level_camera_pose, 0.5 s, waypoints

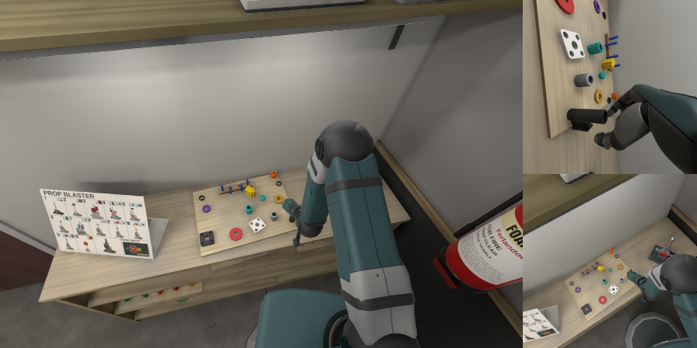R 147 833 478, 40 82 41, -69 -3 73, 23, tips 15 20 124, 15 74 126, 6 43 74. Base. Head 11 51. Camera 927, 0 78 63, 100 0 0
R537708370540582541431497573023t500500500i500500500m500500500 B500500500 E500500

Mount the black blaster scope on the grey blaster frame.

R533710367540580545426500567024m500500501
